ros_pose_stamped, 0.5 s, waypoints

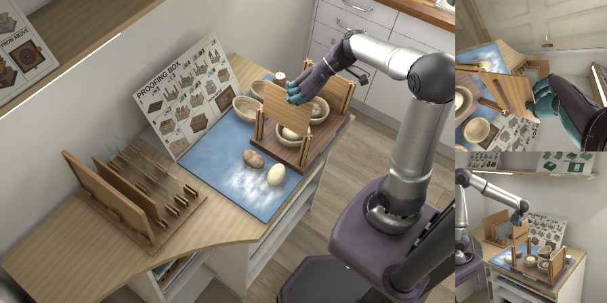R 471 -91 341, 64 6 -76, -21 97 -10, 0, tips 17 44 123, 21 59 124, 3 57 121, -10 40 66, -22 39 59. Base. Camera 37 675 1283, 39 -42 -82, -74 -67 -1
pose: {position: {x: 0.4713, y: -0.0911, z: 0.3408}, orientation: {x: -0.119, y: 0.931, z: -0.010, w: 0.345}}
gripper: {position: 0.0000}
thumb: {thumb_x: 0.0172, thumb_y: 0.0438, thumb_z: 0.1226}
index: {index_x: 0.0209, index_y: 0.0592, index_z: 0.1238}
middle: {middle_x: 0.0032, middle_y: 0.0566, middle_z: 0.1214}
ring: {ring_x: -0.0101, ring_y: 0.0401, ring_z: 0.0659}
little: {little_x: -0.0217, little_y: 0.0391, little_z: 0.0593}
base: {forward: 0.0000, left: 0.0000, turn_left: 0.000}

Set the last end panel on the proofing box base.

pose: {position: {x: 0.4707, y: -0.0919, z: 0.2473}, orientation: {x: -0.121, y: 0.931, z: -0.005, w: 0.345}}
thumb: {thumb_x: 0.0182, thumb_y: 0.0622, thumb_z: 0.1140}
index: {index_x: 0.0205, index_y: 0.0495, index_z: 0.1201}
middle: {middle_x: 0.0041, middle_y: 0.0498, middle_z: 0.1180}
ring: {ring_x: -0.0101, ring_y: 0.0401, ring_z: 0.0661}
little: {little_x: -0.0214, little_y: 0.0392, little_z: 0.0597}
base: {forward: -0.0001, left: -0.0001, turn_left: 0.000}
